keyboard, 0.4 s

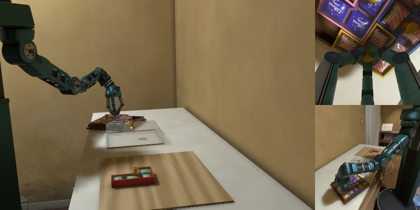R -255 361 1765, 9 99 -6, -97 10 21, 8, tips 0 -12 151, 11 6 152, -11 6 152. Base. Camera 1214, -1 18 98, 100 3 0

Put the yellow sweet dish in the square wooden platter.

> f2 z4 thumb 0 -11 4 index 19 8 10 middle -18 6 9
